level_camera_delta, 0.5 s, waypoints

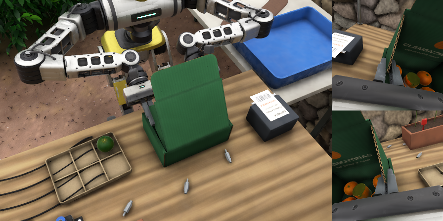R -23 744 515, 39 36 -85, -91 2 -41, 2. L 166 744 606, 42 36 -83, -89 -2 -46, 10. Camera 1724, 1 80 60, 100 -2 0

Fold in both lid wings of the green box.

R500503501499500499498 L500503501498500499506
